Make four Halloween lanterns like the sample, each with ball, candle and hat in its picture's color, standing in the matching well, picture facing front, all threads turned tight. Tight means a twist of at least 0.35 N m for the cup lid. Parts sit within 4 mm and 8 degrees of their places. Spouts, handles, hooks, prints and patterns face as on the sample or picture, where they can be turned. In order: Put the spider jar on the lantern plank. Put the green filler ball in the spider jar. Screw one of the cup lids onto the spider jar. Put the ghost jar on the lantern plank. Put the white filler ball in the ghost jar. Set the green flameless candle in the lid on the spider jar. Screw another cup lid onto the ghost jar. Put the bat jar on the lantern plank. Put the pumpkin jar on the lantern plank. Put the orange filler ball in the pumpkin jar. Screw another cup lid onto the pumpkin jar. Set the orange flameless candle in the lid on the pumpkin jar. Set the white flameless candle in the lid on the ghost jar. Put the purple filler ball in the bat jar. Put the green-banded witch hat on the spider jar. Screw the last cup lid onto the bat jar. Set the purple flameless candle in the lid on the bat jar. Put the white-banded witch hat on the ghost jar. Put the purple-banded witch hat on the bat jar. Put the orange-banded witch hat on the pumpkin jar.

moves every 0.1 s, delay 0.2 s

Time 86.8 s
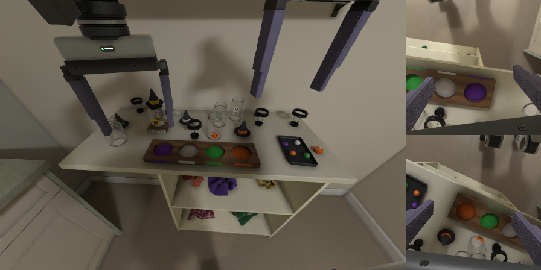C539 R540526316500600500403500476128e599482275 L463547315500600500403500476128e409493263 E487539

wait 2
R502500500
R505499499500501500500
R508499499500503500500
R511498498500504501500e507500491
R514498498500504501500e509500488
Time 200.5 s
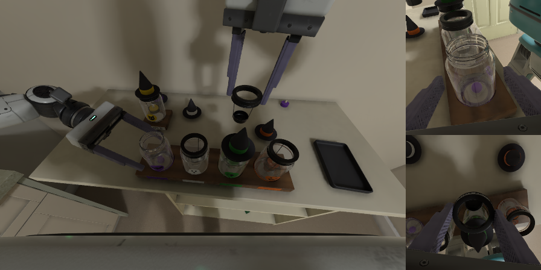C552 R518547314500600500596500472065e584499293 L467584299586545476473499404097e368535256 E500552

R447496485500462500500e454492505 L502501499
R447499485500462501500e453500505
R447500486500462501500e453503503
R448501487500462501500e452505501
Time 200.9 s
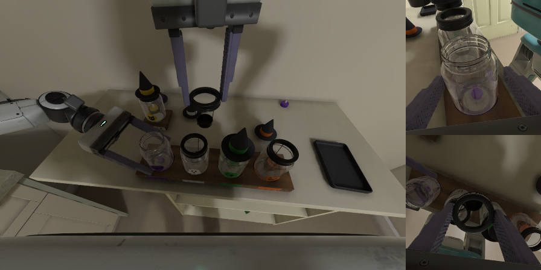C552 R494545307501600500595499530065e562496295 L470586299586545476474500404097e368535257 E500552

R451503487500464501500e454506498
R461504489500471501500e464505496
R473504493501480501500 L500500500500500500460
R487502497500490501500 L500500500500500500460
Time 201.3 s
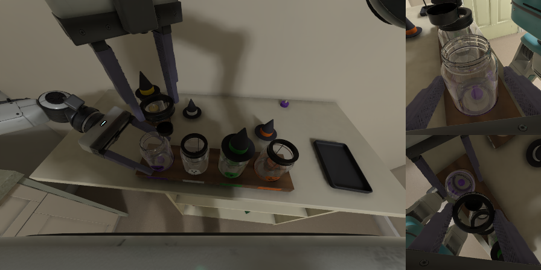C552 R472546301501600499565500576065e542498294 L470586299586545476474500404097e368535257 E500552

L500500500500500500460
R500500500
R500500500 L500500500500500500460
L500500500500500500490
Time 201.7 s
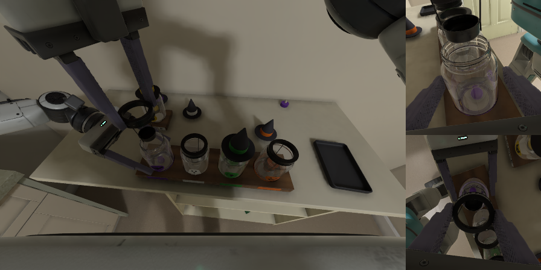C552 R467546300500600500554500584065e539499293 L470586299586545477474500403076e368535257 E500552

L500500500500500500490
L500500500500500500490
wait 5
R501509499501500500506
R501520499
R501532500
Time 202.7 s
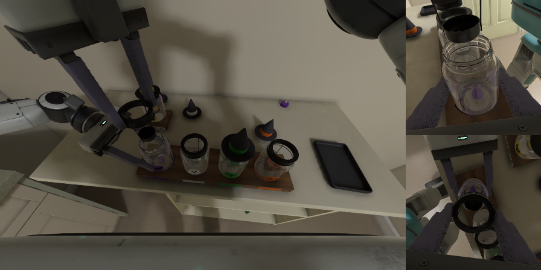C552 R467547300500600500554500584065e539499294 L470586299586545476474500403075e368535257 E500552

R500539500e506517509
R500537499e505515507
R500530500e504513506
R500521500
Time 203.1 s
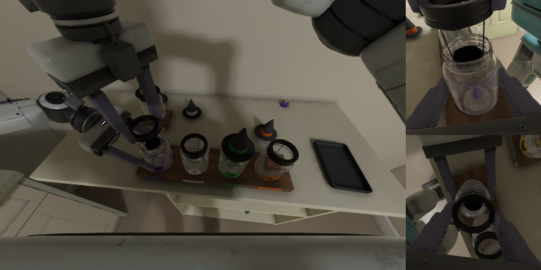C552 R467561299500600500554500584065e541506298 L470586299586545476474500404075e368535257 E500552

R500513500500502500500
R500507500500512500500
R500507500499525500500
R500505500499540500500e500493497
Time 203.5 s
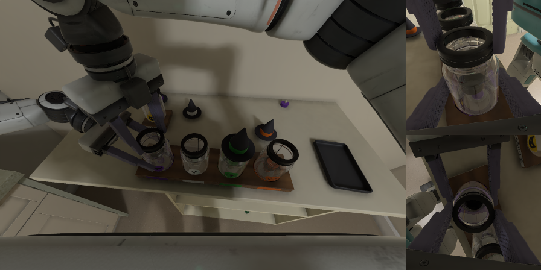C552 R467568299500600501555499583066e542509299 L469586299586545476474500403075e368535257 E500552

R500501500500550500500e500488495
R499501500500554500500
R499501500500554500500e499491496
R499501500500554500500
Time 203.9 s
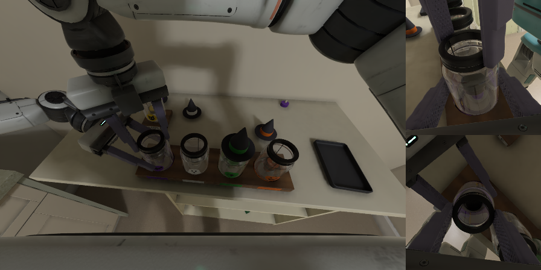C552 R467570299500600500595500532065e542505297 L470585299586546476474500403075e368535257 E500552

R499501500500554500500e499487494
R499501500500554500500
R499501500500554500500e498487493
R499501500500554500500
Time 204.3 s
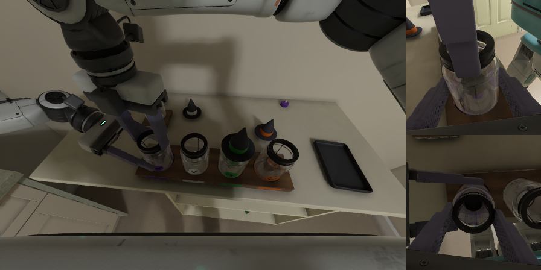C552 R467570299500600500588500452065e541500295 L469586299586545476474500404075e368535257 E500552

R499501500500554500500e497487492
R500501500500554500500
R500501500500554500500e497486490
R500501501500554500500
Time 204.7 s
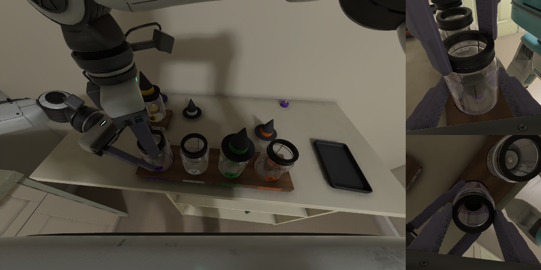C552 R467570299500600500524500403065e541495292 L469586299586545476474500404075e368535257 E500552

R500501500500554500500e496487489
R500501500500554500500
R500501500500554500500
R500501501500554500500
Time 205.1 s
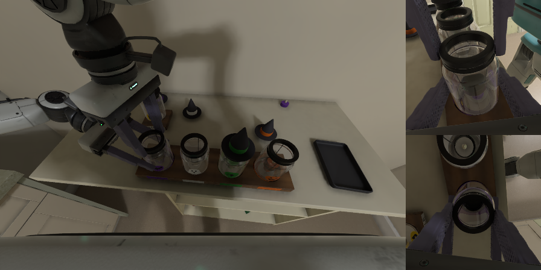C552 R467570299500600500445500416065e539489287 L469585299586545476474500404075e368535257 E500552

R500501501500554500500e499497498
R500501500500554500500e501500501
R500501500500553500500e501500501
R500501500500553500500e501500500
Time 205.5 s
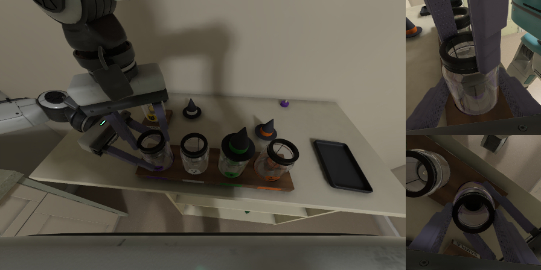C552 R467570300500600500401500484065e539487285 L469585299586545476474500404075e368535257 E500552

R500501500500552500500e501499499
R500501500500542500500e502501501
R500501501500530500500
R500501501500517500500
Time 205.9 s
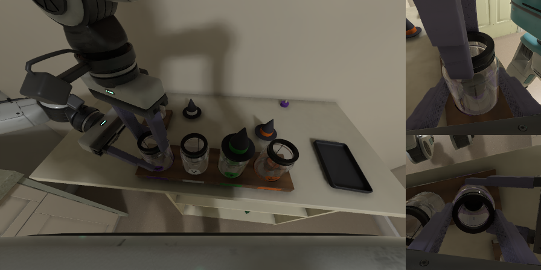C552 R467571299500600500418500557065e539487285 L469586299586545475472500404075e368535257 E500552

R499501500500507501506
hold
R499500501500503500500
hold
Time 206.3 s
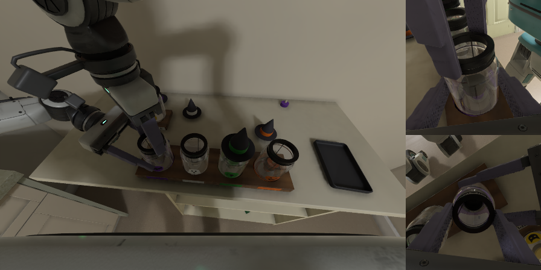C552 R467571299500600500430500571066e539486285 L469585298585545474471500404075e368535258 E500552

hold
hold
R500500500500503501510 L500500501500497500517
hold
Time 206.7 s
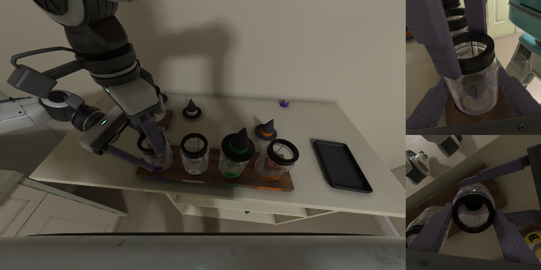C552 R467571299500600500430500571066e539486285 L469585299586545474471500404075e368535258 E500552

R500500500
hold
R500495500 L495498502
R501485501 L486493504
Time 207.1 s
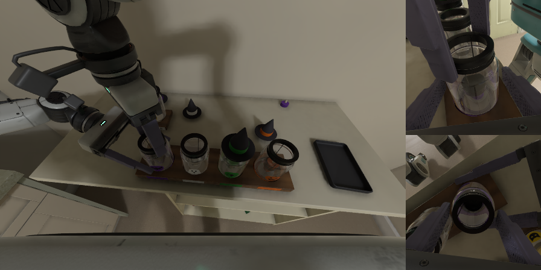C552 R467571300499600500432500573076e539486285 L470585299586545476474500404092e368535257 E500552

R508477505501498500500 L477484507
R521475511500496500500 L469474510
R533482518500494499460 L474464511501501502500
R541495524500493499460 L489456511501503504500e503486506
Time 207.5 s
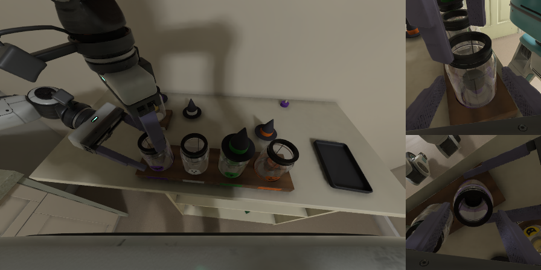C552 R470563301499600500430499572076e545484285 L462580301586545477474500403092e366534252 E500552

R546504526500493500460 L505459517503507509466e513478528
R547507527500492500500 L517470527506512516500e527470549
R546508527500492499460 L525484535509515520500e542466561
R546509527500492499478 L527497540511516522500
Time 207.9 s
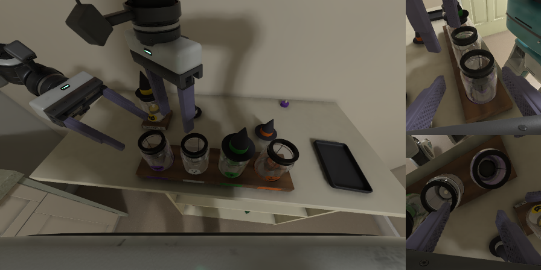C552 R488562312499600500423499564054e562486288 L459563308579555473467501406092e372524264 E500552

R546509526501492499500 L527508542514516522500
R546509526501493499500e531509500 L527514543516517521500
R545509526500493499500e529509498 L526518544517517520500
R545508527501492499500 L526520545518516519500
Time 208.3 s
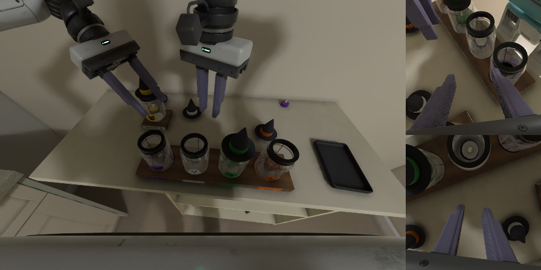C552 R506565323499600501416499555022e574489289 L469562323552579468447501416058e391514283 E500552

R545509526501492499500 L526519546519516518500
R546509526500492499500 L526518546520516516500e562493514
R546509527500492500500 L523516541519515513500
R545509527501493500500 L517512532515511509500
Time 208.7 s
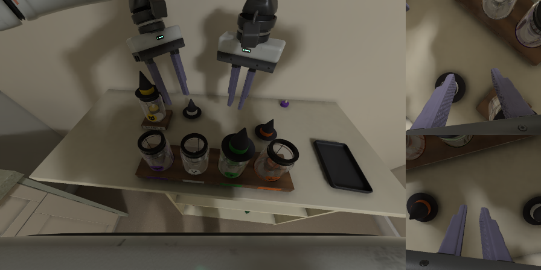C552 R529569336500600501410499543022e589497289 L482570345515597484424501435058e427508298 E500552

R545509526501493499500e516511497 L510508520509507506500
R544508526501492499500e512510498
R544508526501492499500e510512500 L500502502502500500500
R545509526501492499500e508513501
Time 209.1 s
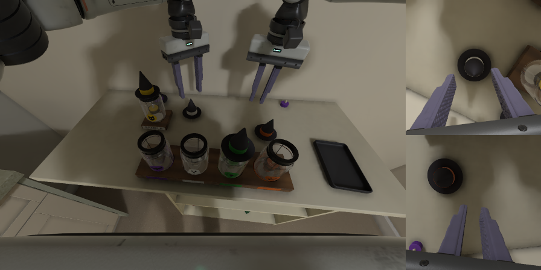C552 R549574348500600502405499532022e597503288 L488574357501600500415501447058e438508300 E500552

R545509526501492500500e505513503 L500500500
R546509527501492500500e502514505
R545509527501492499500e498514507
R543508526501493499500
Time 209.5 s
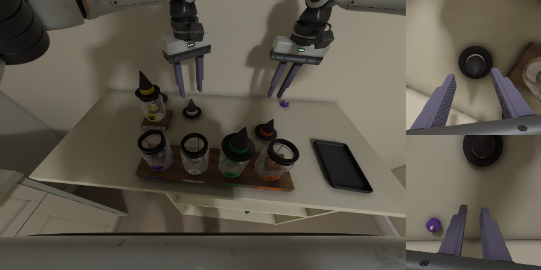C552 R569577360499600502402499520022e599509290 L488574357502600501416502447058e438508299 E500552

R537507522501494499500
R528506516501495499500
R516503510501496499500
R506501505
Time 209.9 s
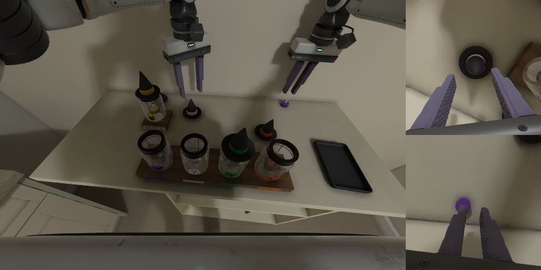C552 R587581370499600503401499511022e595516294 L488574357502600501416502447058e437508299 E500552

hold
hold
hold
R499506499 L499513499499500501500
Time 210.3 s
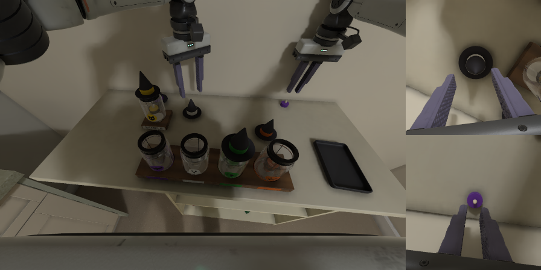C552 R590582372500600503400500508022e595516295 L488574357502600501416502447058e437508299 E500552

R497514498 L497526499498500502500
R498521499 L498538500
R499524500 L499543500e497518505
R500519499 L500536500e497513502
